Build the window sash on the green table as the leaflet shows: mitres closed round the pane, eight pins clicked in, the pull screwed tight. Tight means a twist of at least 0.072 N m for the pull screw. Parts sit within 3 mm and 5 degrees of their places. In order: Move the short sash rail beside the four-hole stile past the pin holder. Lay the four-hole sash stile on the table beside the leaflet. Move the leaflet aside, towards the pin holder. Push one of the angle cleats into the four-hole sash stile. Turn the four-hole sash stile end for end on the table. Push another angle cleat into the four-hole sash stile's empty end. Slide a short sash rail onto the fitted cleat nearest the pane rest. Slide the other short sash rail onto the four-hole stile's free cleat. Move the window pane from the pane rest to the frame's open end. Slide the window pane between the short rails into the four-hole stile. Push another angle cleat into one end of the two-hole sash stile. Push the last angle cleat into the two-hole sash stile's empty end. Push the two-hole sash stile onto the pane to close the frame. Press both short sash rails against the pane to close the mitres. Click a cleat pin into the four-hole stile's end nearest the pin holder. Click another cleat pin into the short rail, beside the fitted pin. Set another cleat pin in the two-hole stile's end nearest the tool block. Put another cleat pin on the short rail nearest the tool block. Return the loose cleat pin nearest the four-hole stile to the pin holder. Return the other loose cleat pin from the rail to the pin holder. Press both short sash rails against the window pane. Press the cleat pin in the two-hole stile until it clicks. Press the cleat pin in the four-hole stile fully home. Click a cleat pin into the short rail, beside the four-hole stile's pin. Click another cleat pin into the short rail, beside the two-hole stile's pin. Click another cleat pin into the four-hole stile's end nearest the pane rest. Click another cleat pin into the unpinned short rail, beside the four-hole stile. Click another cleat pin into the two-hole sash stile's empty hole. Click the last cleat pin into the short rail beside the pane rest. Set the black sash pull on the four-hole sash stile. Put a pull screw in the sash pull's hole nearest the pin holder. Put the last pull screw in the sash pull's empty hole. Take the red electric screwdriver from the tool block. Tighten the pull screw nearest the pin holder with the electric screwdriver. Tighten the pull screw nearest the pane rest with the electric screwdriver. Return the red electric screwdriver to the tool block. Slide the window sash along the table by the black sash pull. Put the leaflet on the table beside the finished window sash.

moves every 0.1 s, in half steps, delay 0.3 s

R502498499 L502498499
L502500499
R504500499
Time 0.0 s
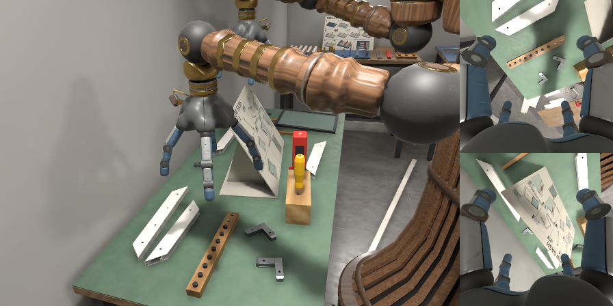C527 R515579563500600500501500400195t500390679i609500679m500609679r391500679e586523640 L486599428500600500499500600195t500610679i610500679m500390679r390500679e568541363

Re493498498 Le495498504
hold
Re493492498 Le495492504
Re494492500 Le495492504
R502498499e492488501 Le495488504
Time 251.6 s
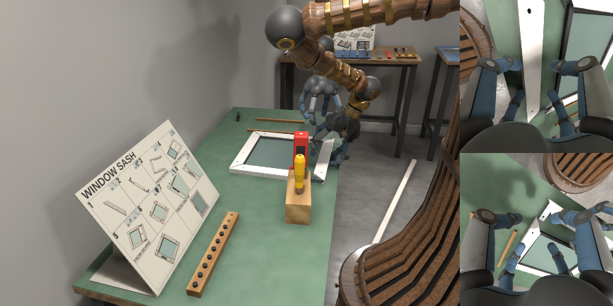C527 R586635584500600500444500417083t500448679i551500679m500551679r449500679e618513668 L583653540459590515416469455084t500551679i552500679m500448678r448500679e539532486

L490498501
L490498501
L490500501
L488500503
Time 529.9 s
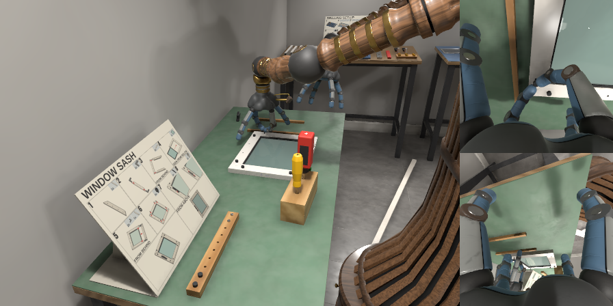C527 R603642647481594471521476405195t500391679i610500679m500610679r390500679e712533671 L531654599501600497551497414007t500513662i631500669m500486662r368500668e556561502

L502500498
L502502498
hold
hold
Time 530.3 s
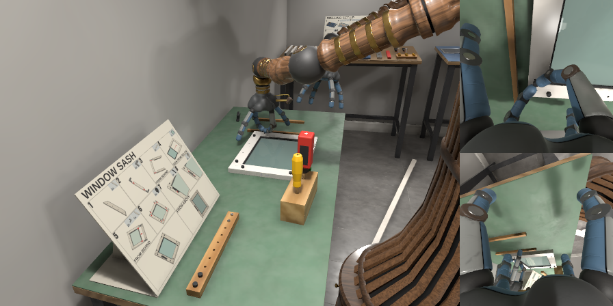C527 R603642647481594471521476405195t500391679i610500679m500610679r390500679e712533671 L531655599501600497551497414007t500513662i631500669m500486662r368500668e556561502

L502502498
hold
hold
hold
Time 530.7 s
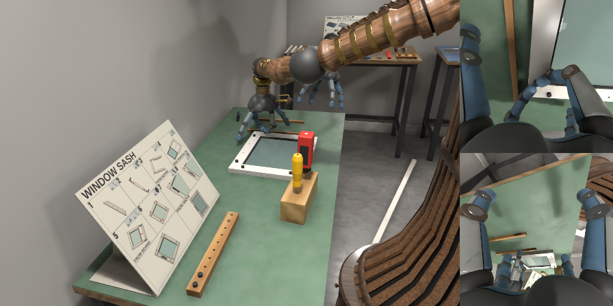C527 R603642647481594471521476405195t500391679i610500679m500610679r390500679e712533671 L531655599501600497551497414007t500513662i631500669m500486662r368500668e557561502

Lt500496498i498500501m500506497r502500501
L502504496t500494496i495500503m500509495r506500504
L502506496t500493495i492500504m500511493r508500505
L502506496i492500505r508500505
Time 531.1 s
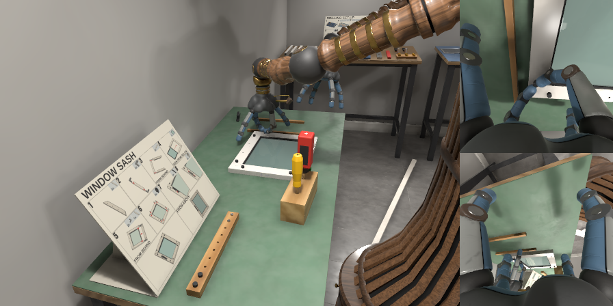C527 R603642647481594471521476405195t500391679i610500679m500610679r390500679e712533671 L531656599501600497551497414007t500513662i631500669m500486662r368500668e557561502

L502506498i491500505r507500504
L502506498i493500504r506500503
hold
Li497500501r504500502
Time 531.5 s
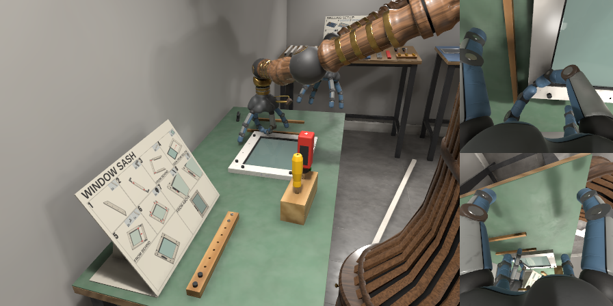C527 R603642647481594471521476405195t500391679i610500679m500610679r390500679e712533671 L531656599501600498551497414006t500512662i623500674m500487662r376500673e557561502

hold
hold
Lt500497498m500506497
Lt500501500i501500500m500501500r498500499
Lm500499500r498500499
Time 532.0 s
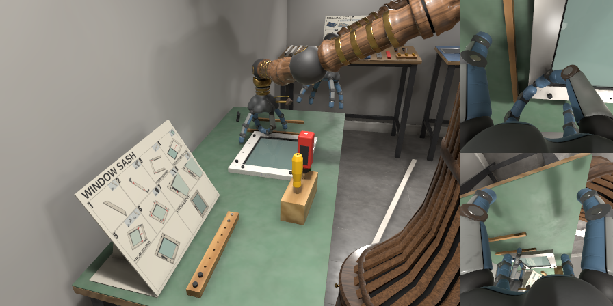C527 R603642647481594471521476405195t500391679i610500679m500610679r390500679e712533671 L531657600501600498551497414005t500512661i616500677m500487661r383500677e557561503

Lt500502500m500498500
Lt500502500m500498500
Lt500503500m500497500
Lt500504500m500496500
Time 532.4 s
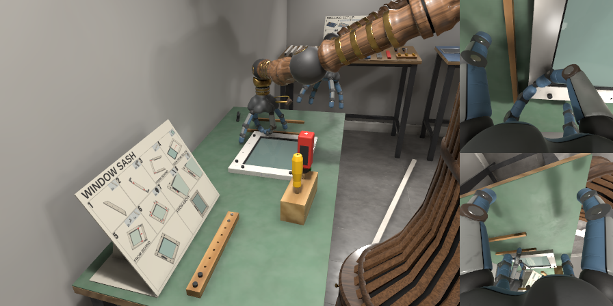C527 R603642647481594471521476405195t500391679i610500679m500610679r390500679e712533671 L531657599501600498551497414008t500513661i617500677m499486662r382500676e557562503

Lt500502500
Lt500502501i509500495r491500495
Li517500490m500499501r483500490
L502492496t500502501i519500489r483500490
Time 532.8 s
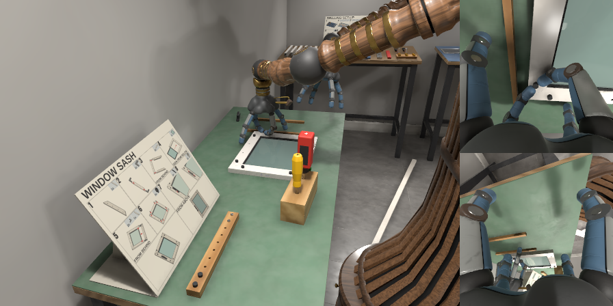C527 R603642647481594471521476405195t500391679i610500679m500610679r390500679e712533671 L531657599501600497551497414015t500517661i617500677m499482661r381500676e557562503

L502480498502500502500i516500489r484500489
L502474500t500501501i512500491r489500491
L502474498504500502500i505500496e490486497
L502480498i508500493r495500496e494490498
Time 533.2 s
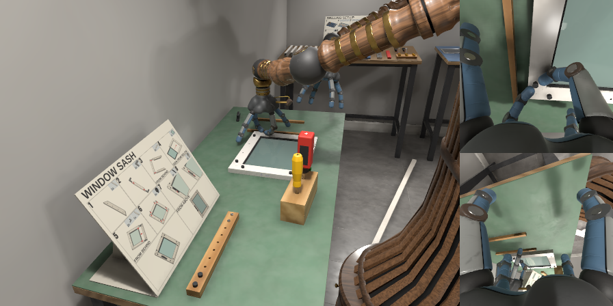C527 R603642647481594471521476405195t500391679i610500679m500610679r390500679e712533671 L531656599501600498551497414019t500519662i635500666m499481662r364500666e557562502

L502488498i505500496r497500497e500496506
Lr495500496
hold
Li501500499
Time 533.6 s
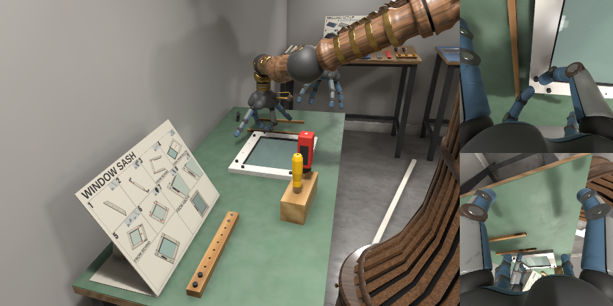C527 R603642647481594471521476405195t500391679i610500679m500610679r390500679e712533671 L531652600500600500552500414019t500519663i644500659m499480663r357500661e555560499

L496500504i502500498
L489502517
L489506521
L495512512i503500497m501500500
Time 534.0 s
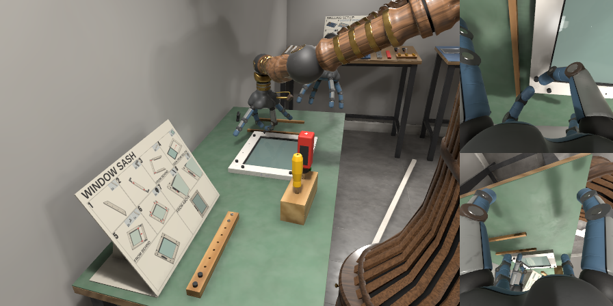C527 R603642647481594471521476405195t500391679i610500679m500610679r390500679e712533671 L531652600500600500551500414019t500519663i644500659m499481663r354500658e555560500

L498514502
L500512496
L502514494
L502518494t500502502
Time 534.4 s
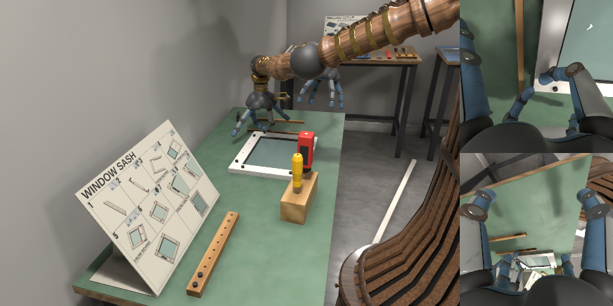C527 R603643647481594471521476405195t500391679i610500679m500610679r390500679e712533671 L529654604501600499551499414019t500519662i644500660m500480663r354500658e558559506

L502520496t500504504
L502524496t500505506
L502524494t500506507
Lt500507508
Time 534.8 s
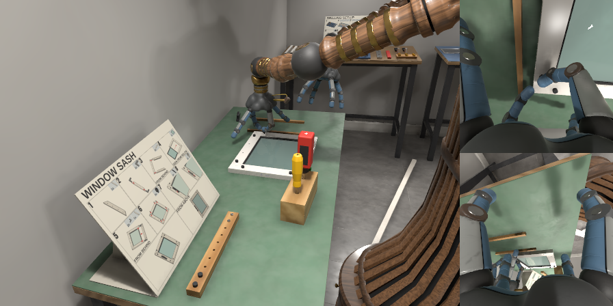C527 R603642647481594472521476405195t500391679i610500679m500610679r390500679e712533671 L529656603500600499552499414016t500516658i644500660m500480663r354500658e559560506

L502510496t500508509
L502502498t500508510
L502492496t500509510
L505484492t500509509
